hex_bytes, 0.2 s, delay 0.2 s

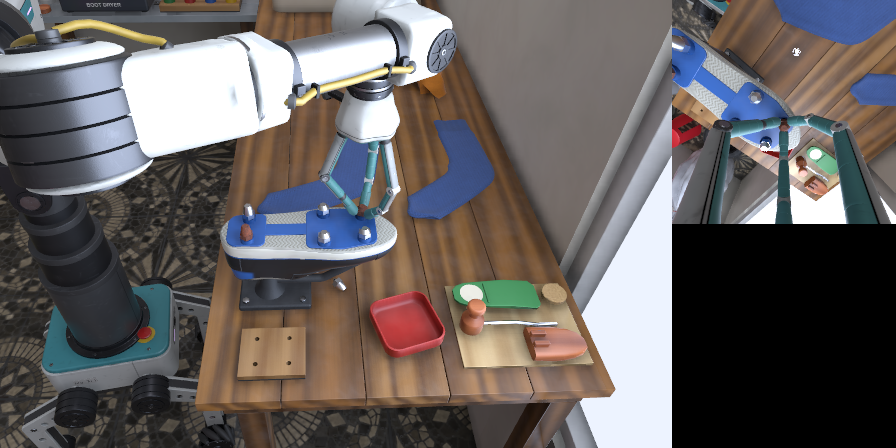R 46 540 595, 0 100 0, 97 0 23, 11, tips 0 -12 198, 11 6 199, -11 6 199. Base. Camera 710, 1 70 72, 100 -1 0

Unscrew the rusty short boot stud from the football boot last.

800800800800800800FFF8007DC80F83C81F81A7CF81A81A800800800
